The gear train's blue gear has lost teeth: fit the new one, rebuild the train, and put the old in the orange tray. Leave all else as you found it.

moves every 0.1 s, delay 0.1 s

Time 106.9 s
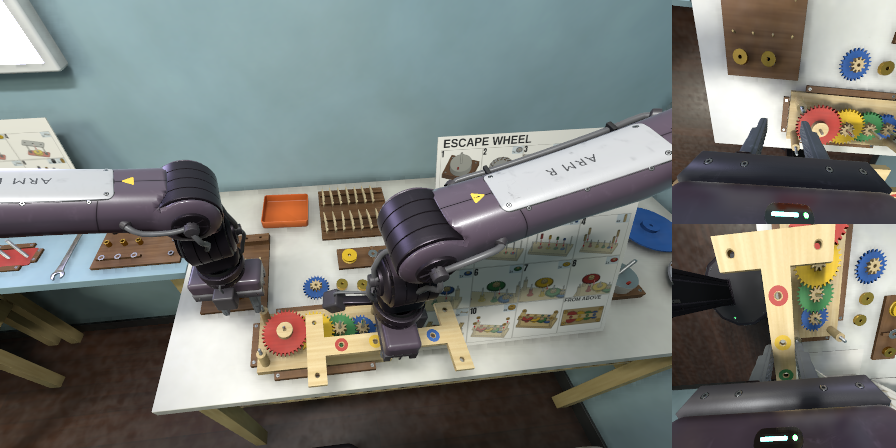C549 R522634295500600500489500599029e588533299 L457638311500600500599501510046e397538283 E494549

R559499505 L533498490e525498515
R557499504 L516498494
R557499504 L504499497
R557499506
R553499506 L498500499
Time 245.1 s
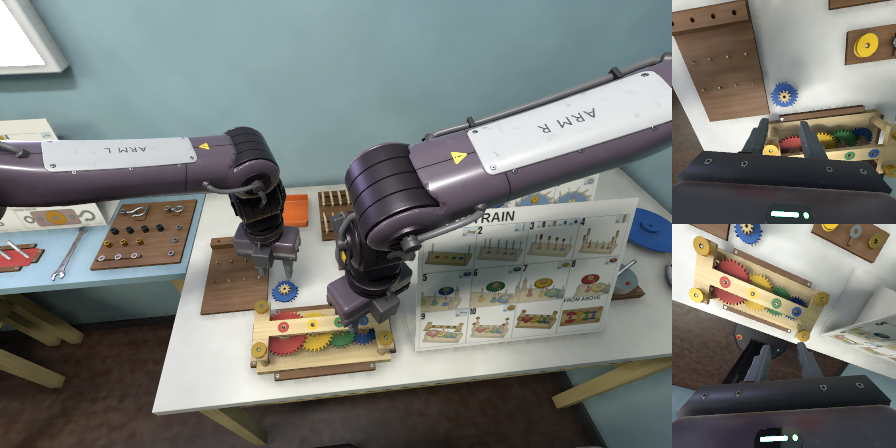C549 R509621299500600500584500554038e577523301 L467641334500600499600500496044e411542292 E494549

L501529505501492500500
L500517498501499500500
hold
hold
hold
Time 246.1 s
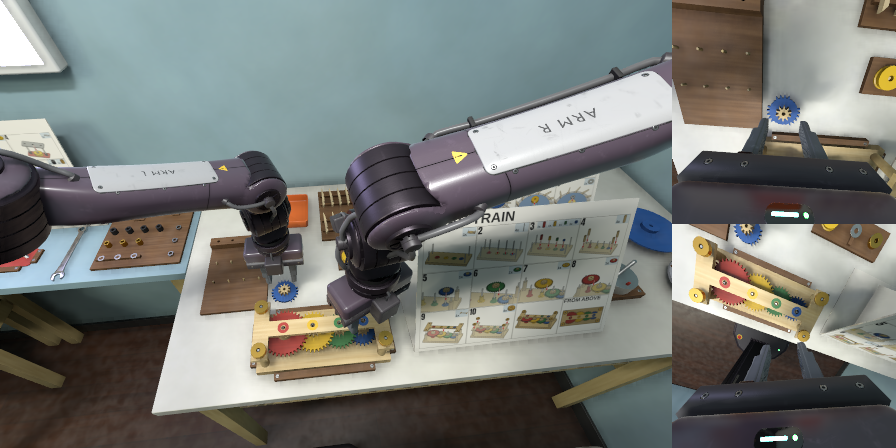C549 R509621299500600500585500553038e577523300 L467653336500600500599500510044e415551294 E494549

L500526500
L500522499
L500516499
L500508499
hold
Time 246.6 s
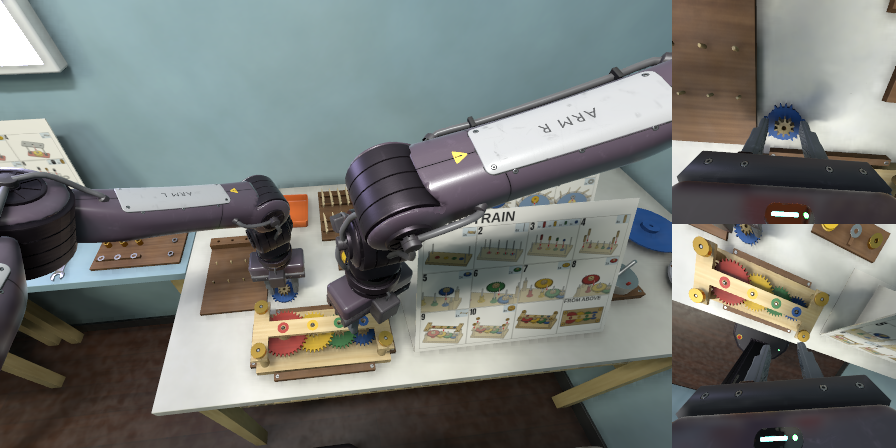C549 R509621299500600500585500553038e577523300 L467665337500600500599500510044e418558295 E494549

hold
L500499498500500500476
hold
L500500499
hold
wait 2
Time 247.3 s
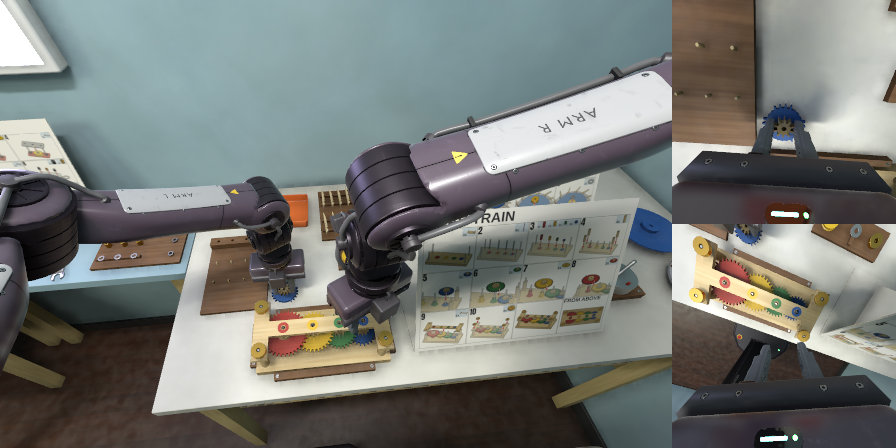C549 R509621299500600500585500553038e577523300 L467665337500600500600500510027e418558295 E494549

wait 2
L500487499500500500490
L500473499e498483501
L500458499
L499449498500503501500
L497447502500514500500
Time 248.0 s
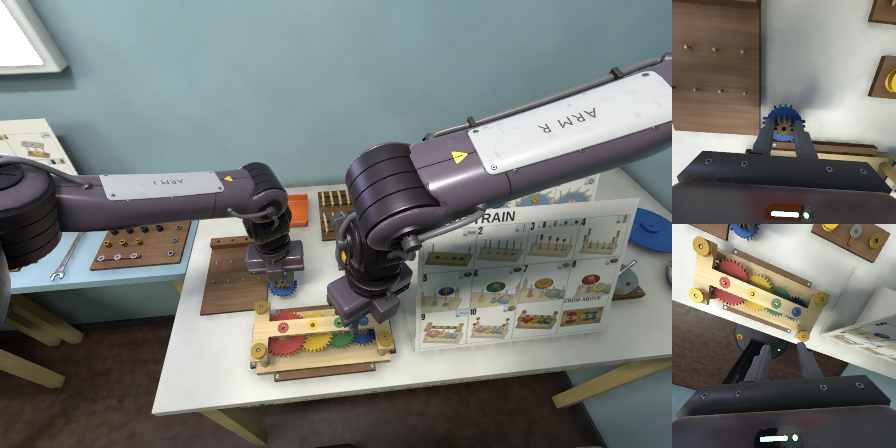C549 R509621299500600500585500553038e577523300 L467655336500600500600500510027e416552294 E494549

L495453507499527500500
L493469511499538500500
L492486513500546500500
L491495513500549500500
L490498513501550500500e511487501
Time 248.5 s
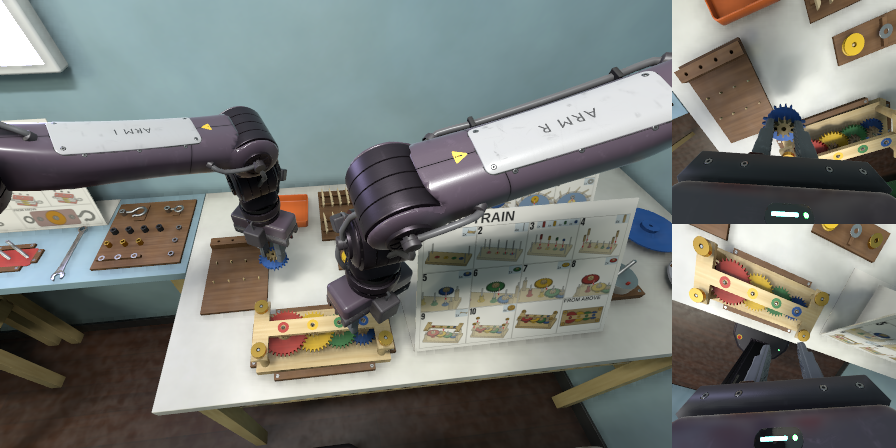C549 R509621299500600500585500553038e577523300 L464635341500600500590500456027e415538293 E494549

L491499513501550500500e513487501
L491499512501547500500
L493499509500538500500
L495499507500527500500e506503503
L497500503500515500500e502507503
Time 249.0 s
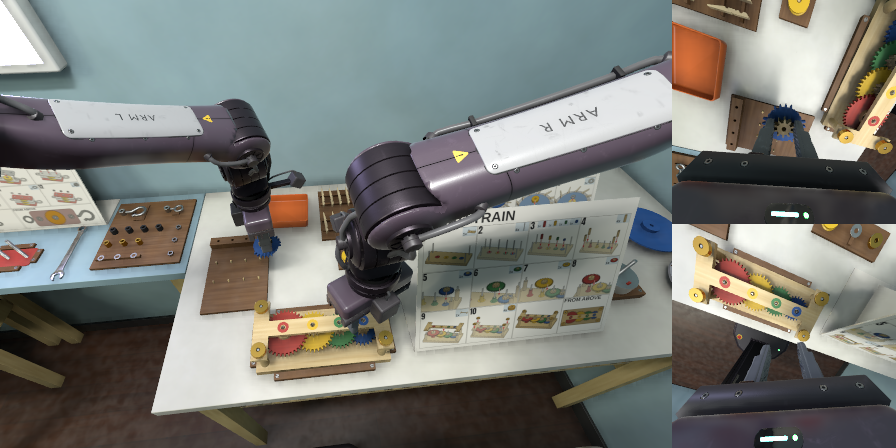C549 R509621299500600500585500553038e577523300 L459634349500600500524500403027e420531293 E494549

hold
hold
hold
hold
hold
B502500500
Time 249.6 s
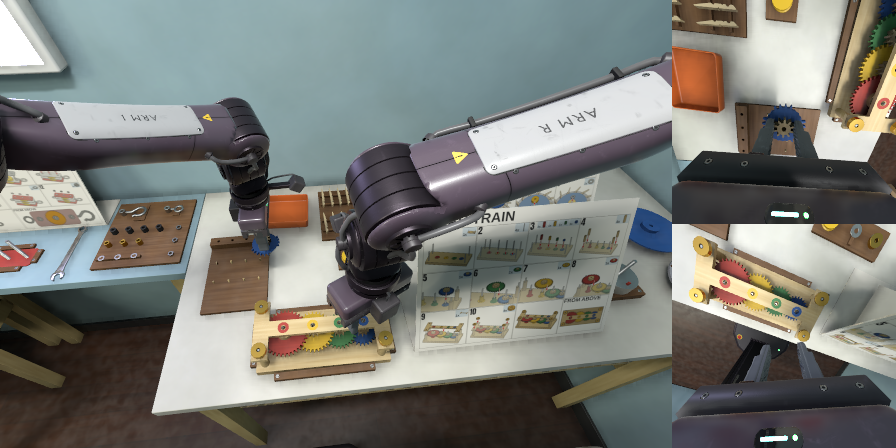C549 R509621299500600500585500553038e577523300 L459635350500600500511500401027e420533293 E494549

B508499500
B516497500
B524495500
L501501502 B531494501
B537494501
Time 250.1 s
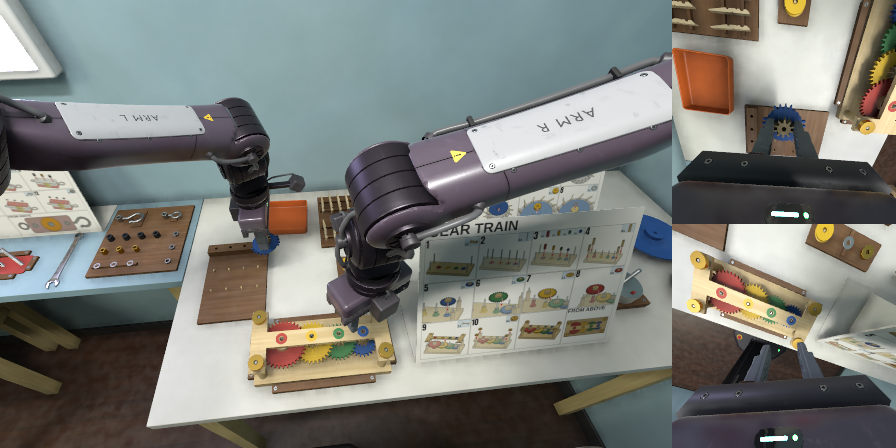C548 R509621300500600500585500553038e577523300 L459635351500600500511500401027e420533293 E494549

B541493500
B543493500
B543493501
B542493501
B540493500
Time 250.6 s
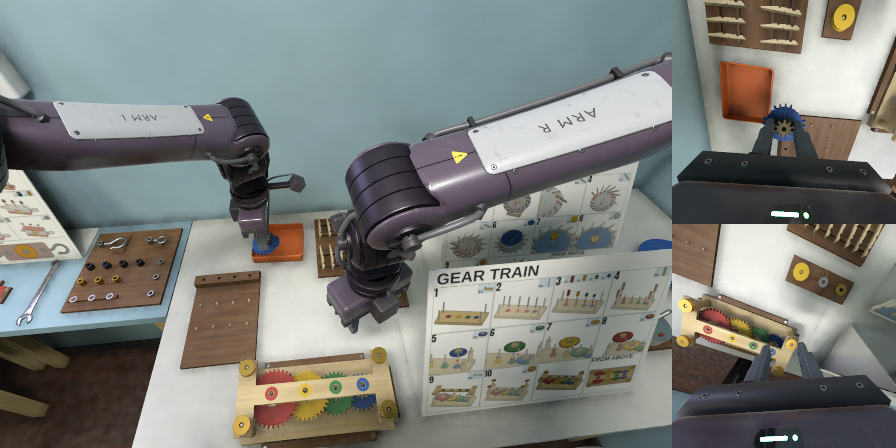C549 R509621299500600500585500553038e577523298 L459635349500600500511500401027e420533290 E494549

B536493500
B531494500
B524496500
B516498500
B507499501
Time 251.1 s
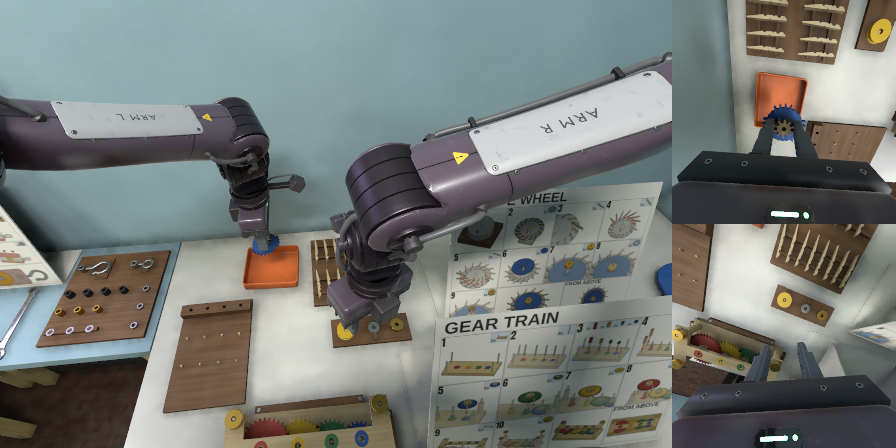C549 R509621298500600500585500553038e577523298 L459635349500600500511500401027e419532291 E494549

hold
hold
hold
hold
hold
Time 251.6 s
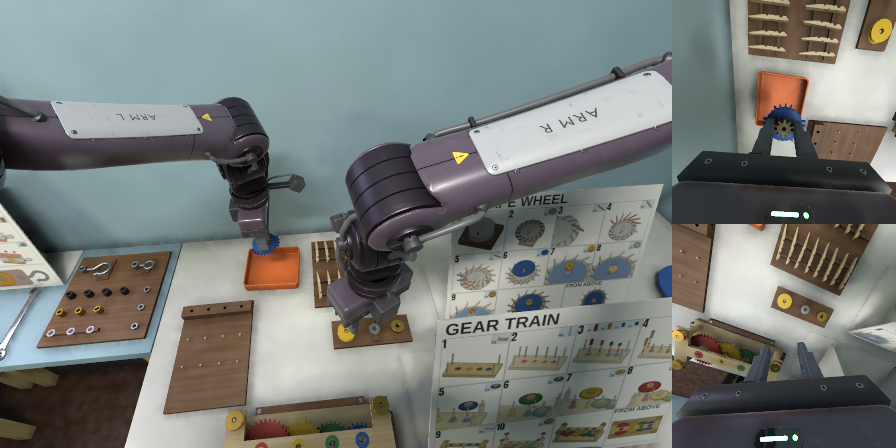C548 R509621299500600500585500553038e577523301 L459634350500600500511500401027e419533294 E494549

hold
hold
hold
hold
L500512500
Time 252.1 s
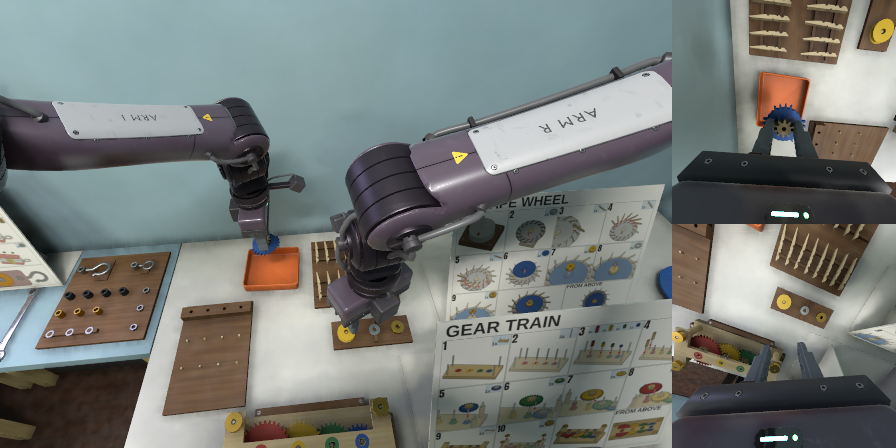C549 R509621299500600500585500553038e577523300 L459635349500600500511500401027e420533293 E494549

L499526502
L499539502e507530508
L499545502e508537508
L500544500e509536506
L500537499
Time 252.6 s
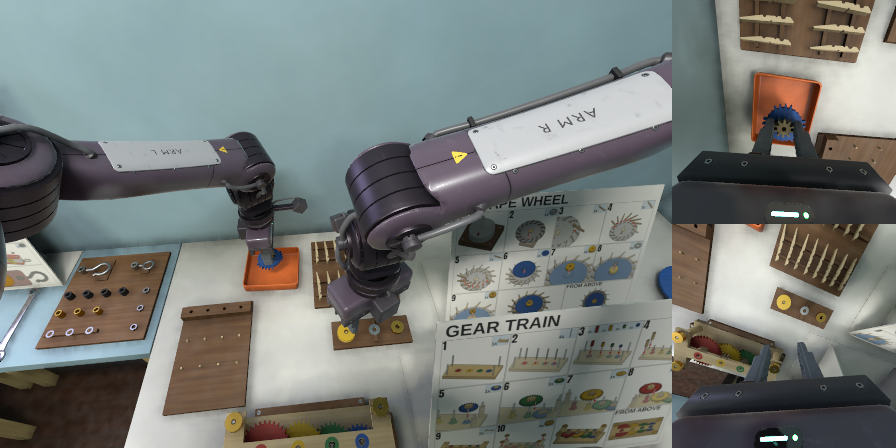C549 R509621299500600500585500553038e577523300 L459653351500600499511499401027e422544296 E494549

L499527498
L500517499501500500517e504519500
L500509499e503515501
hold
hold
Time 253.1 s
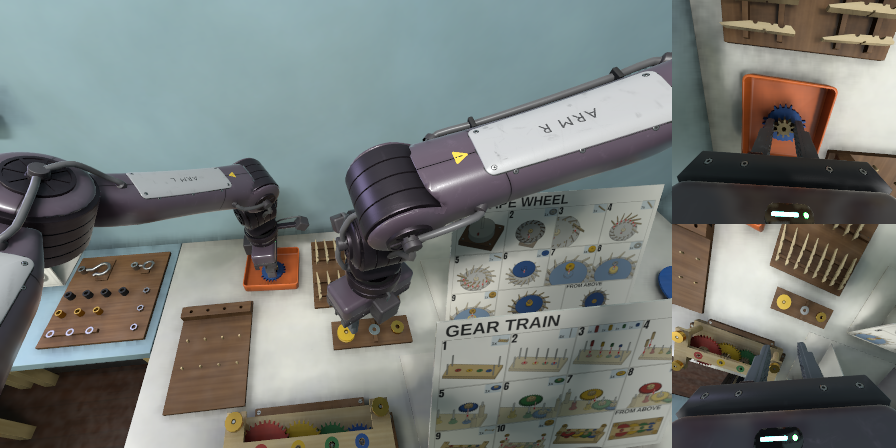C549 R509621299500600500585500553038e577523300 L458664351500600500511500401035e424555297 E494549

hold
hold
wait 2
L500486498
L500472498
L499458499
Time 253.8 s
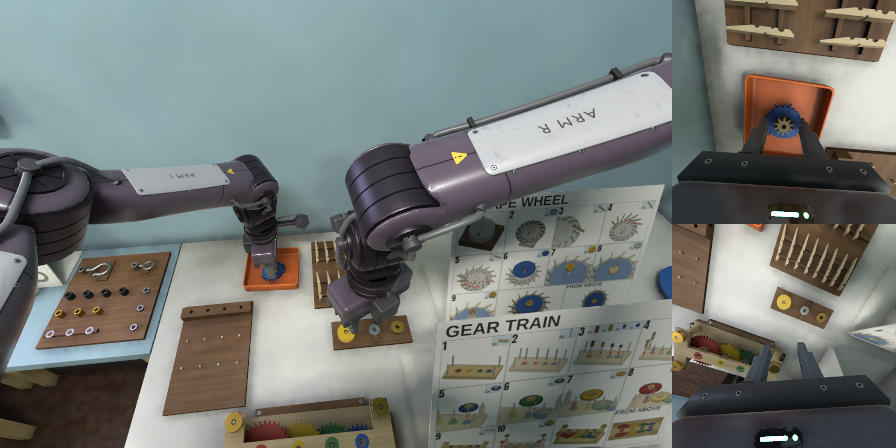C549 R509621299500600500585500553038e577523300 L459660351500600500511500401044e423554296 E494549

L499448498
L499442497500499500500
L495444494499497500500
L485452485499490500500
L474463474500481500500
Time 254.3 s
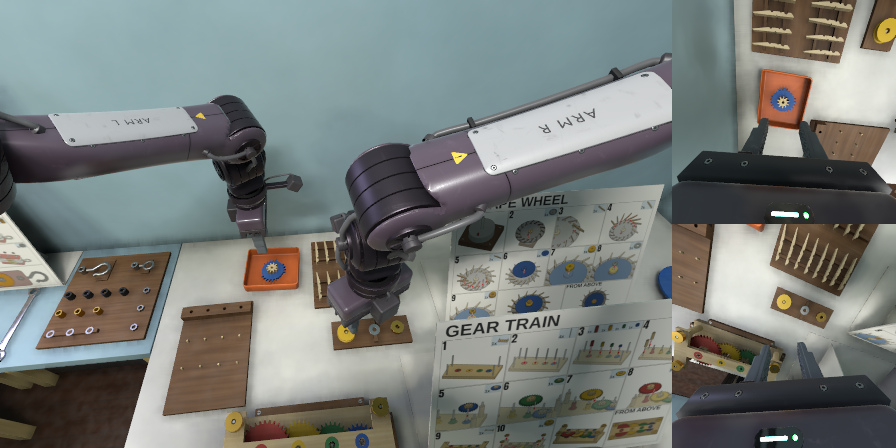C549 R509621299500600500585500553038e577523300 L457632349500600500515500401044e416538293 E494549

L464479465500475500500
L458492460499472500500e457494471
L459499460499472500500e462494469
L464500463499474500500e467498470
L473500471499480500500
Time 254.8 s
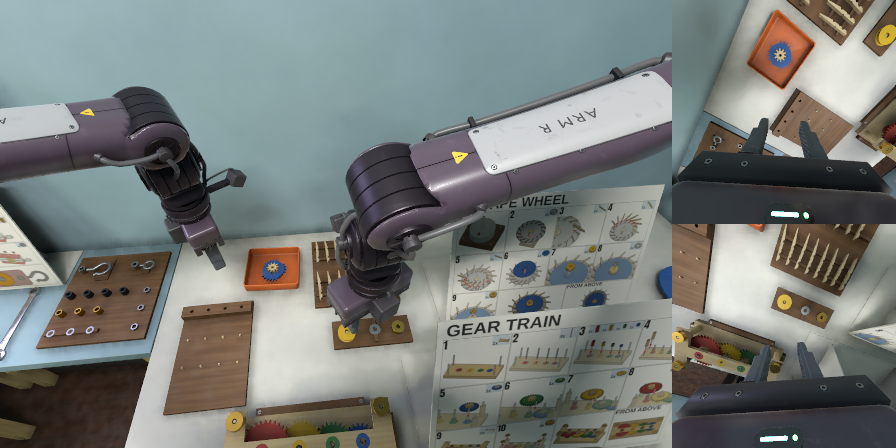C549 R510621299500600500585500553038e578523301 L437624331500600501559500419044e394531278 E494549

L482499481500486500500
L491499490500493501500
hold
hold
hold
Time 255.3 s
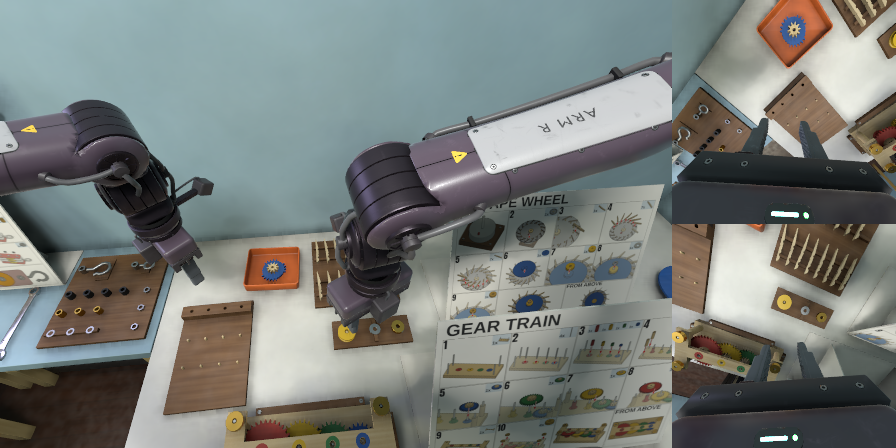C549 R509621299500600500585500553038e578523301 L430625324500600500573500431044e385532269 E494549

L501500499500500500500
hold
hold
hold
L501499499
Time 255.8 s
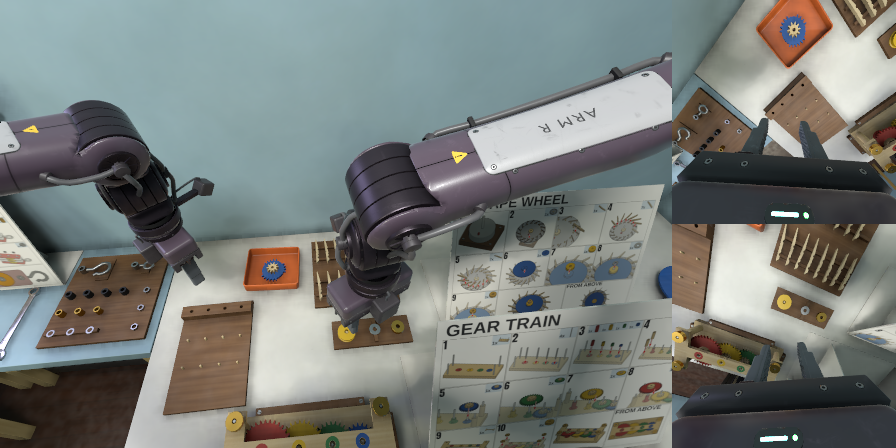C549 R509621299500600500585500553038e578523301 L430625324500600500573500431044e385532269 E494549

hold
hold
hold
hold
hold
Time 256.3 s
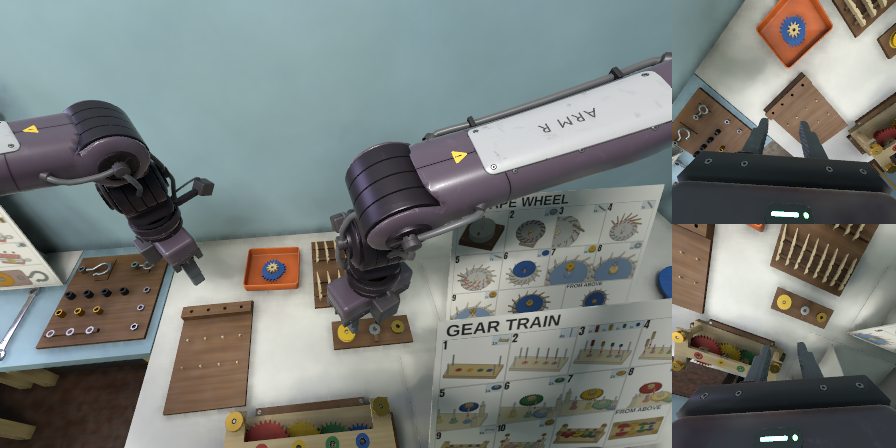C549 R509621299500600500585500553038e577523300 L430625324500600500573500431044e385532269 E494549

done
